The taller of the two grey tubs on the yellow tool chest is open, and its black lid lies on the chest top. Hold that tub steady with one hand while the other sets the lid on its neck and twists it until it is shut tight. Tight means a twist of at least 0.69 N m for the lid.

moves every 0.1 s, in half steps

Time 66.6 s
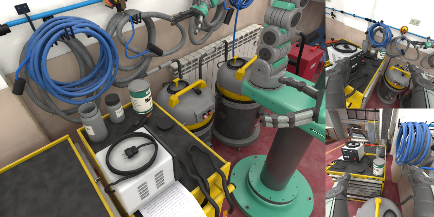C541 R516604512430535438431489571126t500425646i512574647m488574647e618547545 L566599364421522557553478582126t500575645i512426647m488426647e679558331

hold
R498502494502500498500t500506500i500494500m500494500
R494508482502502494500t500512500i500489500m500489500
R486518462506502486500i500489500m500489500
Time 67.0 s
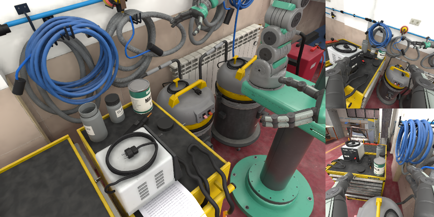C541 R515605509431538439431490572116t500433646i512566647m488566647e617546543 L566599364421522557553478582126t500575645i512426647m488426647e679558331

R480528440510504480500t500510499i500489499m500489499
R476536424512504474500t500507500i500489500m500489500
R472540416512506472500t500506500i500491500m500491500e432454416
R472540414512506472500t500505500i500495500m500495500e426454406
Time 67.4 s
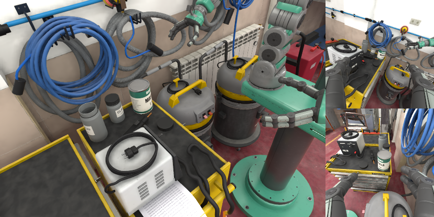C541 R509613493438555445432497573095t500442646i512554647m488554647e606538530 L566599364421522557553478582126t500575645i512426647m488426647e679558331

R474538418514506472500t500506500i500497500m500497500e430460404
R474538422514508474500t500502501i500494500m500494500e432468404
R474536422512508476500t500498500i500499500m500499500
R474538424512508474500t500501500
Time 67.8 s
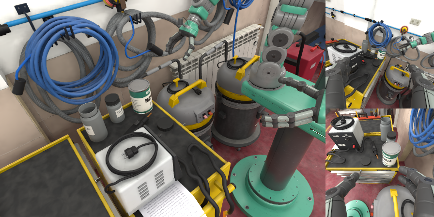C541 R504621477448572453436503576089t500444646i512550647m488550647e591531509 L566599364421522557553478582126t500575645i512426647m488426647e679558331

R472538422514508474500t500512500i500492500m500492500
R470540416516508474500t500503500i500499500m500499500
R468542410516510474500i500502500m500502500
R466544404518512472500t500496499
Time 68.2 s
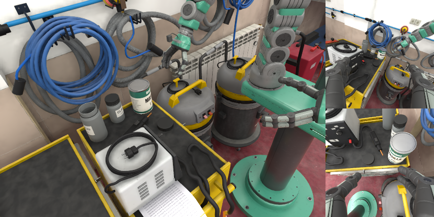C541 R498631459461586466442506581084t500449646i512550647m488550647e575530480 L566599364421522557553478582126t500575645i512426647m488426647e679558331

R466548400518512470500
R466548404518512472500
R468552412518512472500
R474558426518512470500
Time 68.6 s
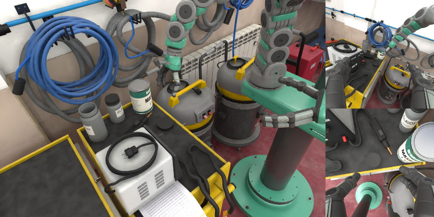C541 R492642439479596482450505587087t500448645i512552647m488552647e563542447 L566599364421522557553478582126t500575645i512426647m488426647e679558331

R478562440518512472500
R480566456518512474500
R482566464516512478500
R486560474512510482500
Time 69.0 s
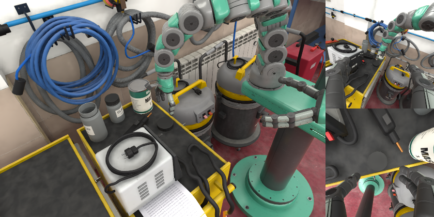C541 R489656429496600498458501591087t500448645i512552647m488552647e550557433 L566599364421522557553478582126t500575645i512426647m488426647e679558331

R488548480508506490500
R492534488502504494500
R494516492
R496506498
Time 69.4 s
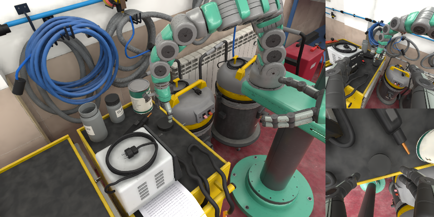C541 R487662427500600500460500592087t500448645i512552647m488552647e543564432 L566599364421522557553478582126t500575645i512426647m488426647e679558331

hold
R500500500
hold
R500502500t500499500 L498500500
R500508500 L488504504
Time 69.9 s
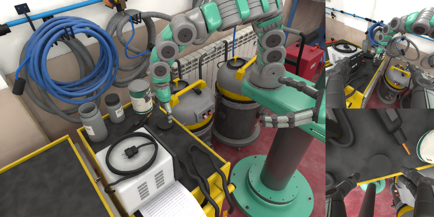C541 R487663427500600499460501592088t500447645i512552647m488552647e543564432 L566599364421522557553478582126t500575645i512426647m488426647e679558331

R498516500 L474508508498498500500
R498530500 L448514514498496500500
R498542500t500504500i500498500m500498500 L426518518496494500500
R498548500t500506500i500496500m500496500 L408522524496492500500e418520490
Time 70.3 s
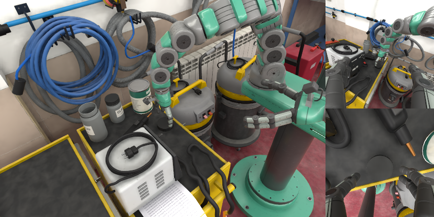C541 R487670427500600499460501592086t500448645i512551647m488551647e542567432 L554602367419523554551480584126t500575645i512426647m488426647e670561328

R498548498t500505500e480516496 L396526528494490500500t500497500i500503500m500503500e406520496
R500538500t500503500i500496500m500496500 L392528532494490500500t500492500i500509500m500509500e398522502
R500528502i500495500m500495500 L392528532494490502500t500488500i500512500m500512500e396520508
R500516502t500501500 L392530528494488500500t500489500i500511500m500511500e396520514
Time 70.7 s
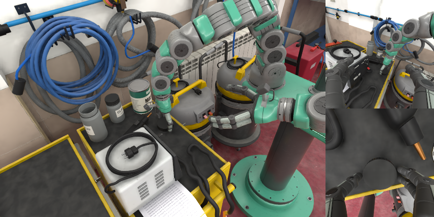C541 R487677427500600499460501592077t500452645i512546647m488546647e538570431 L531608374417525549546483587113t500566646i512436647m488436647e649564328

R500508500t500502500i500495500m500495500 L394530528494488500500t500491500i500511500m500511500e396520520
Rt500503500i500495500m500495500 L392528528494488500500t500493500i500504500m500504500e398524526
Rt500503500i500495500m500495500 L392528530494490500500t500495500i500504500m500504500e398528530
R500500498t500503500i500495500m500495500 L392530528494490500500t500501500i500502500m500502500e400530536
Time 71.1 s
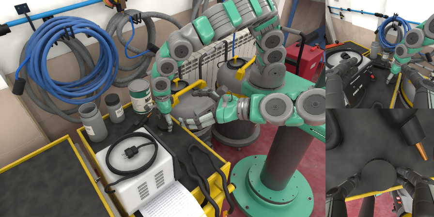C541 R487678427500600499460500592071t500454645i512542647m488542647e538571431 L508614379414528543541486590097t500557646i512443647m488443647e626567334

R500498498t500499500i500501500m500495500 L394532530494488502500t500492502i500512501m500512501e402528544
R500490500t500513499i500491499m500491499 L392528526494488502500t500500499i500502500m500502500e402524552
R500480502502498500500t500527496i500481497m500482497 L392530528494490500500t500495500i500504500m500504500e404526558
R500464502500490500500t500538491i500473494m500475494 L390524526494488502500t500484499i500511500m500511500e408530562
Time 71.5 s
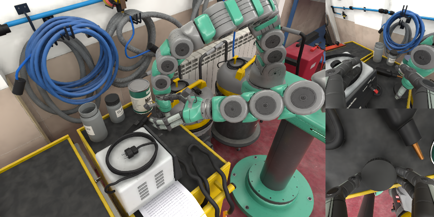C541 R487675427500600500459500591068t500456645i512541647m488540647e539570431 L485620386412529537536490593089t500554646i512448647m488448647e603570345

R500446504500482500500m500474494 L392526526494488502500t500501499i500497499m500497499e410532570
R502428512500470500500t500537491i500471494m500472494 L390526524494488502500t500504499
R502414520500460498500 L390524524494488502500
R502404528500452498500 L392524528494488502500
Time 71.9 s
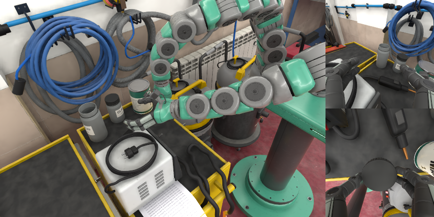C541 R487659429500600500438500579067t500456645i512541646m488540647e543560434 L462627391410531530530494595092t500555645i512446646m488446646e583574361

R502396532500448498500 L396522530494488502500
R504394532500446498500 L406522536494488502500
R504390530500446498500 L420528544494490502500
R500390526502446500500 L432526550496490502500
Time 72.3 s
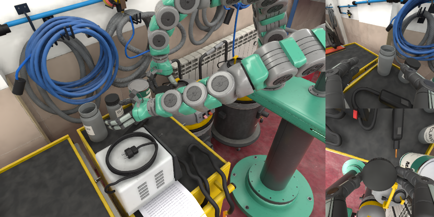C541 R488636436500600499413500549067t500456645i512541646m488540647e547546441 L444633400408532524524498597093t500555645i512446646m488446646e566581380

R500392524502448500500 L442526558496490502500
R502408520500456498500 L450526554496492502500
R500424516500464498500 L460522550
R500450512500476498500 L470514534
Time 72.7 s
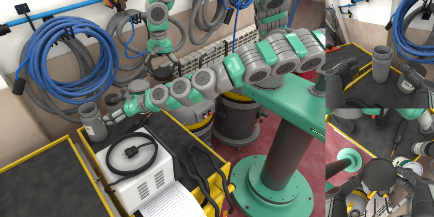C541 R488618440500600500402500521067t500456645i512541646m488540647e550536448 L434638410407532520521500598093t500555645i512446646m488446646e557589395

R500474506500486498500 L482512522
R498490502 L490504508
hold
R500500500 L500500500
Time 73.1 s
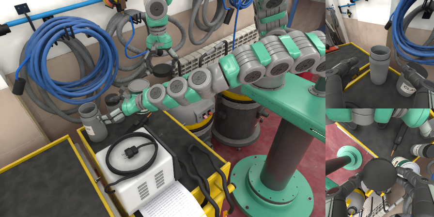C541 R488615441500600500401500517067t500456645i512541646m488540647e550534450 L432639412407532519520500598093t500555645i512446646m488446646e555591398

hold
hold
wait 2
L494506500
L488514502
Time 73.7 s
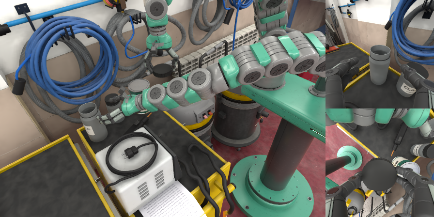C541 R488615441500600500401500517067t500456645i512541646m488540647e550534450 L432640412407532519520500598093t500555645i512446646m488446646e555592398

L478526504
L470536506
L462546506500498500500
L458550510t500494500i500504500m500504500
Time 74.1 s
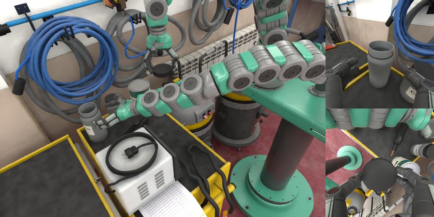C541 R488615441500600500401500517067t500456645i512541646m488540647e550534450 L425648414407532519520500598093t500555645i512446646m488446646e549599401

L456554510t500492500i500506500m500506500
R500500498500498500500 L454550508
R500500500500492500500 L458548508t500498500i500506500m500506500
R500500500500486500500 L464538508i500506500m500506500
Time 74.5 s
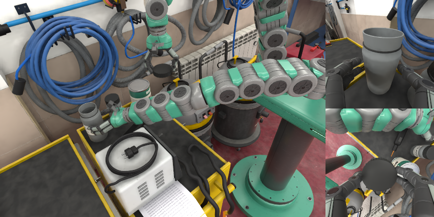C541 R488615441500600500401500513067t500456645i512541646m488540647e550534449 L416658415407532518519500598080t500549645i512452646m488452646e541613401

R500500500500474500500e500504496 L472526510i500506500m500506500
R500500500500460500500 L478518506t500504500i500506500m500506500
R500500502500450500500 L484508502t500501500i500501500m500501500
R500500498500446500500 L492508498t500487500i500509500m500509500
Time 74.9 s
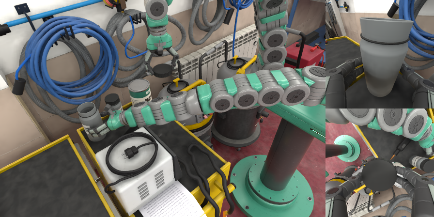C541 R489615440500600500401500483067t500456645i512541646m488540647e550534449 L412662416407532519520500598078t500551645i512457646m488457646e538623401

R500500500500444500500 L496500502t500470497i500520498m500520498
R500500500500444500500 Lt500461492i500528495m500528495
R500500500500444500500 Lt500463492i500528495m500528495
R500500500500444500500 Lt500463491i500529494m500529494
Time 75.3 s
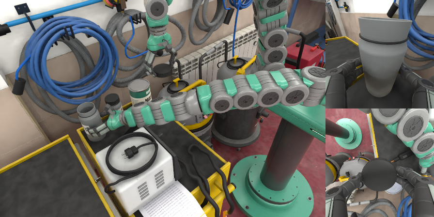C541 R489615440500600500417500445067t500456645i512541646m488540647e550533450 L412662416407532519520500598072t500547645i512458646m488458646e538624402

R500500500500444500500 L500496500
R500500500500444500500 L500492500t500464492
R500500500500444500500 L500480500
R500500500500444500500 L504466498
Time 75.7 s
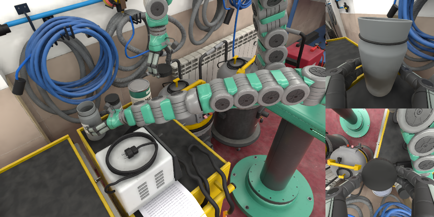C541 R488615440500600500446500416067t500456645i512541646m488540647e549532452 L412660416407532519520500598072t500547645i512458646m488458646e538622402

R500500500502442500500 L516448496500502500500
R500500500500444500500e500500498 L530436492
R500500500500446500500 L544430486500502500500
R500500502500450500500 L556430486500504500500
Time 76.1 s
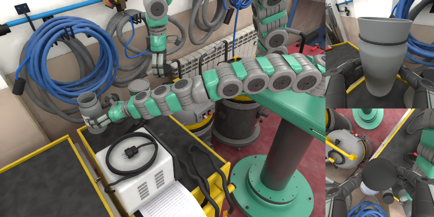C541 R488615441500600500484500401067t500456645i512541646m488540647e549532452 L419646414407532520521500598072t500547645i512458646m488458646e542606400

R500500500500448500500 L566432484500506500500
R502500500500446500500 L574434486500506498500
R502500500500444500500 L582444492500506498500
R502500500500444500500 L590460500500506498500
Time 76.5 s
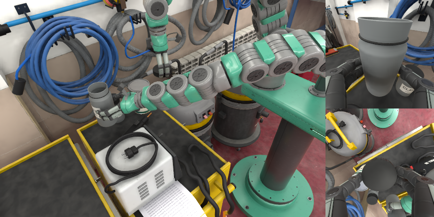C541 R488616440500600500524500403067t500456645i512541646m488540647e548531453 L435634411408532523525500597072t500547645i512458646m488458646e555588395

R500500500500446502500 L594480506500506500500e576456456
R500500500502448502500 L594498512500506500500e576476450
R500498500502456500500 L582506514500506498500e566492454
R500498500500468500500 L560510512e548504466
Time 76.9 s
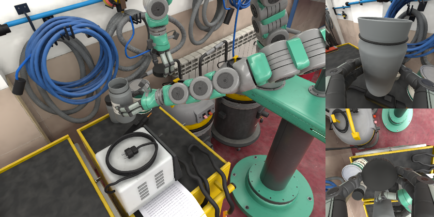C541 R488615440500600500556500417067t500456645i512541646m488540647e548530454 L453633413409532527528500596072t500547645i512458646m488458646e571583385

R500500500500476500500 L542508508e534508474
R500500500500480500500 L536512508500504500500
R500500500500480500500 L536510506500504500500
R502500500500478500500 L536512508
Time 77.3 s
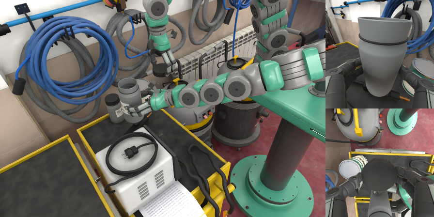C541 R488615441500600500568500427067t500456645i512541646m488540647e548530455 L461635414409531528530500595072t500547645i512458646m488458646e579586380

R500502496500474500500 L542520506500504498500
R498502492500468500500 L548528502
R498502488500464500500 L552536500500504500500e514500458
R496506474500460500500 L552542498e506496462
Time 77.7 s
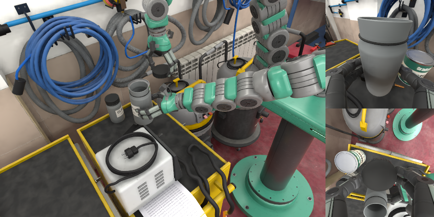C541 R488616438500600500584500446067t500456645i512541646m488540647e547530455 L470642415410532530532500595072t500546645i512458646m488458646e583587373

R494512458500456500500 L556552498500506500500e502496468
R492518440500452500500 L554558500e500506474
R488522422500448500500 L548564500500506498500
R486526412500444502500 L538564502
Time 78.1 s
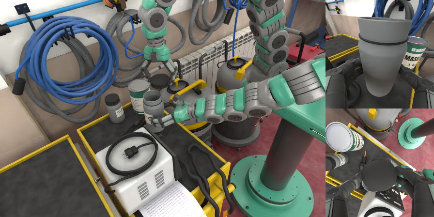C541 R486620425501600501598500479067t500456645i512541646m488540647e543534448 L481654415411532532534500594072t500547645i512458646m488458646e583588368

R486526414498444502500 L522552498
R490526428498448500500 L510540500
R494524448500454500500 L502526500
R496516468500466502500 L500516500
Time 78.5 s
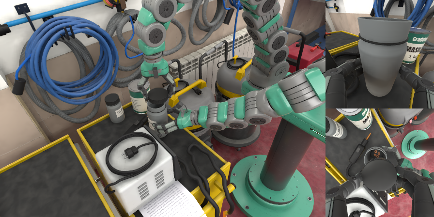C541 R484625411500600501599500516067t500456645i512541646m488540647e539539439 L483662415411532533535500594072t500547645i512458646m488458646e582594366

R496508484498478502500
R498504494498490500500
hold
hold
hold
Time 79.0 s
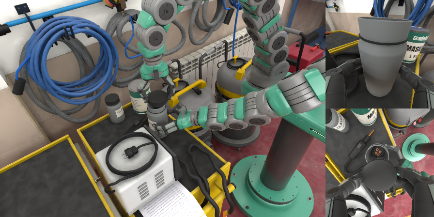C541 R484626409500600500597500522067t500456645i512541646m488540647e538540438 L483662415411532533535500594072t500547645i512458646m488458646e581595366

R498502504
R492508516
R488514528
R488520530
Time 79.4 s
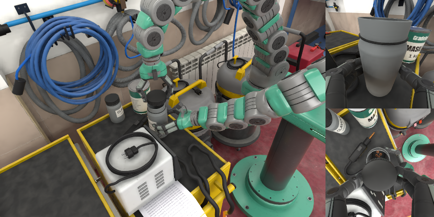C541 R482628413500600500597500522067t500456645i512541646m488540647e537541439 L483662415411532533535500594072t500547645i512458646m488458646e581595366

R490526524
R494532518
R496534512
R498532504500502500500
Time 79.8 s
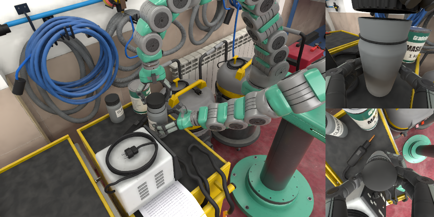C541 R481635417500600500598500522067t500456645i512541646m488540647e535543441 L483662415411532533535500594072t500547645i512458646m488458646e581595366

R498528500500506500500
R500524500500510500500
R500520500500514500500
R502512500500516500500
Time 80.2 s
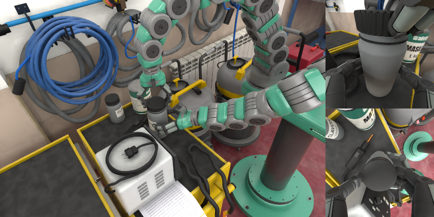C541 R481639417500600500599500514067t500456645i512541646m488540647e534545440 L483662415411533533535500594072t500546645i512458646m488458646e581595366

R502508500500518500500
R502510500500518500500
R500514500500520500500
R500514500500520500500
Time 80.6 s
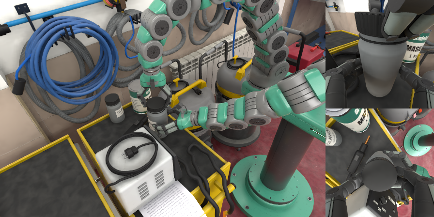C541 R480639417499600500600501500067t500457645i512541646m488540646e534545440 L483662415411533533535500594072t500546645i512458646m488458646e581595366

R502514500500520498500
R502512500500518498500
R502510500500520500500
R502510500500524500500
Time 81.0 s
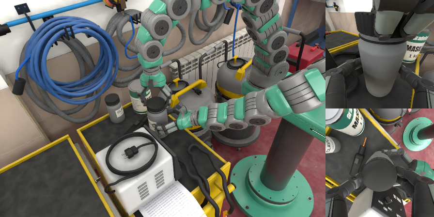C541 R480639417499600499599501486067t500457645i512541646m488540646e534545440 L483662415411533533535500594072t500546645i512458646m488458646e581595366

R502508498502534498500
R502508498502550498500
R502508500500566500500
R500506500500576500500
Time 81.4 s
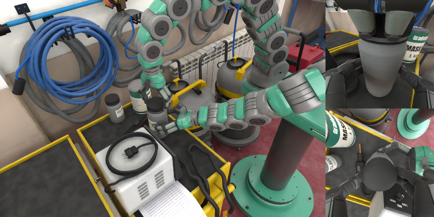C541 R480639416499600500586501449067t500457645i512541646m488540647e535546439 L483662415411533533535500594072t500546645i512458646m488458646e581595366

R500506500500580498500
R500506500500582498500
R500508500500582500500
R502506498500582500500
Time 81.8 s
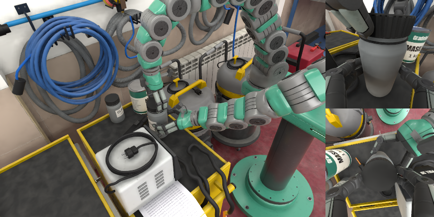C541 R480640417500600500543500410067t500457645i512541646m488540647e535546439 L483662415411533533535500594072t500546645i512458646m488458646e581595366

R502506500500582500500
R500508500500582500500
R500506500500582500500
R500506500498582500500
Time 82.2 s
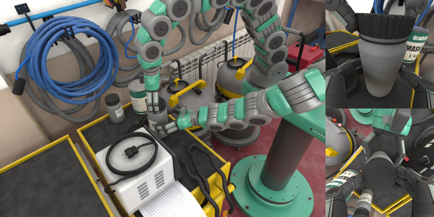C541 R480640417500600500485500401067t500457645i512541646m488540647e535547438 L483662415411533533535500594072t500546645i512458646m488458646e581595366

R500506500498582500500 L500500500
R500506498500582498500
R500506498500582498500
R500506500500582500500
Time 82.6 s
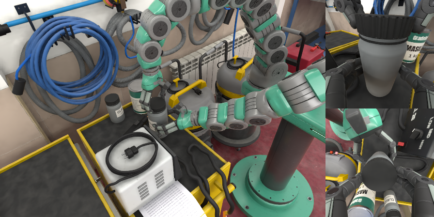C541 R480640417500600500432500427067t500457645i512541646m488540647e535548438 L483662415411532533535500594072t500546645i512458646m488458646e581595366

R500506500500582502500
R500506498500582500500
R500506498498582500500
R500506500500582500500
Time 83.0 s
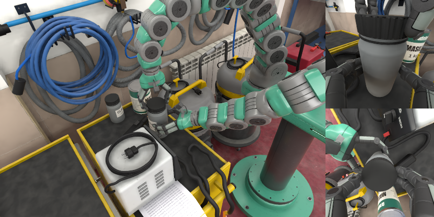C541 R480640417500600500403500478067t500457645i512541646m488540647e535548438 L483662415411532533535500594072t500546645i512458646m488458646e581595366

R502506500500582500500
R502506498500582500500
R500506498500582500500
R500508500500582500500
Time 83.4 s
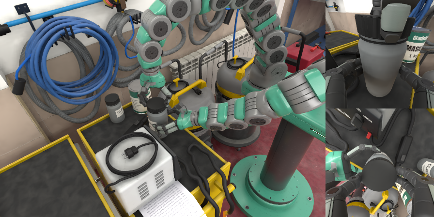C541 R480640417500600500407500536067t500457645i512541646m488540647e536548438 L483662415411532533535500594072t500546645i512458646m488458646e581595366

R502508500500582500500
R502506498500582500500
R500508498500582500500
R500508498500582500500
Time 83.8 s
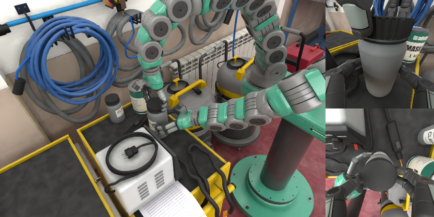C541 R480640417500600500443500582067t500457645i512541646m488540646e536549438 L483662415411533533535500594072t500546645i512458646m488458646e581595366

R502506500500580500500
R502506498500574500500
R500506498500566500500
R500506498500558500500
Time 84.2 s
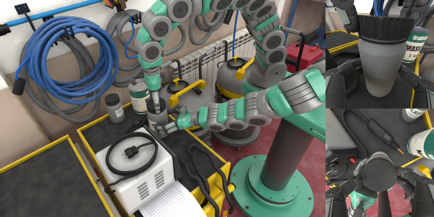C541 R481640417500600500490500600067t500457645i512541646m488540647e537549437 L483662415412533534536500593072t500546645i512457647m488458646e581595366

R500508500500550500500
R500508500500542500500 Li500531494m500530494
R500500500500498500500 L500500500500500500500t500467493i500534492m500531493
hold
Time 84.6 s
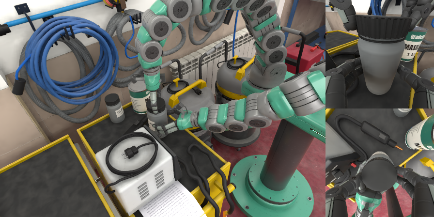C541 R481640417500600500499500600067t500457645i512541646m488540647e537549437 L484662415413533537539501592070t500544645i512456647m488459646e582595364

hold
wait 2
R500500500
hold
hold
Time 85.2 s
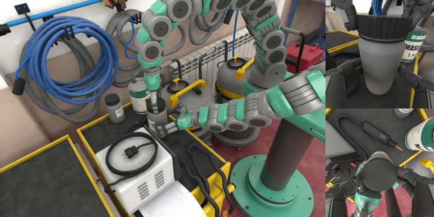C541 R480640417500600500500500600067t500457645i512541646m488540647e537549437 L484662415412533535537500593070t500544645i512457647m488459646e582595365

hold
hold
R500500500
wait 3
Rt500522496i500482497m500483497
Rt500504500i500497500m500497500
Rt500499500i500501500m500501500
Rt500498500i500501500m500501500
Rt500498500i500501500m500501500
Rt500498500i500502500m500502500
Rt500496500i500504500m500505500
Rt500498500i500504500m500505500
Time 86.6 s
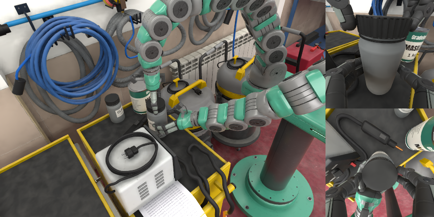C541 R480640417500600500500500600075t500453645i512545646m488544647e537549437 L484662415412533535537500593070t500545645i512457647m488460646e582595365

Ri500502500m500503500
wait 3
R500498500
R500496498
R502486500498500500500
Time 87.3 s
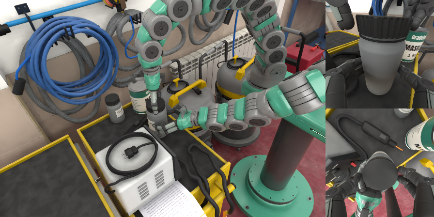C541 R480639417500600500501500600078t500452645i512547646m488547647e537549437 L483662415412533535537500593070t500545645i512457647m488460646e582595365

R502470504492500502500 L500498500
R504454514484500504500 L500494500
R508440530474500506500 L500484500
R512430548466500508500 L496470500500498500500
